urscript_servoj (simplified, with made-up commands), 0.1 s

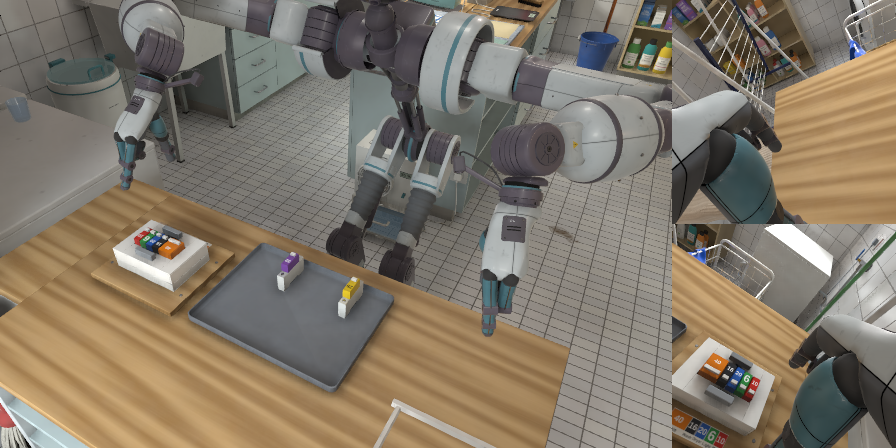R joints 150 67 -113 123 69 -64 58, 690 -274 216, 2 0 -100, 100 7 2, 81, tips 21 -11 152, 22 127 154, 9 54 93. L joints -24 95 64 118 66 -75 57, 654 502 217, -1 0 -100, -93 -37 1, 61, tips 21 -3 153, 21 -113 155, 9 -54 93. Torso joints 379. Camera 1287 603 848, -66 -42 -63, -54 84 1
right: servoj([2.6143, 1.1644, -1.9765, 2.1453, 1.2103, -1.1124, 1.0171])
right: rq_move(81)
right: set_thumb([0.021, -0.011, 0.152])
right: set_index([0.022, 0.127, 0.154])
right: set_middle([0.009, 0.054, 0.093])
left: servoj([-0.4159, 1.6589, 1.1085, 2.0609, 1.1550, -1.3118, 0.9959])
left: rq_move(125)
left: set_thumb([0.021, -0.003, 0.153])
left: set_index([0.021, -0.113, 0.155])
left: set_middle([0.009, -0.054, 0.093])
set_torso([0.379])

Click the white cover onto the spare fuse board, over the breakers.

halt
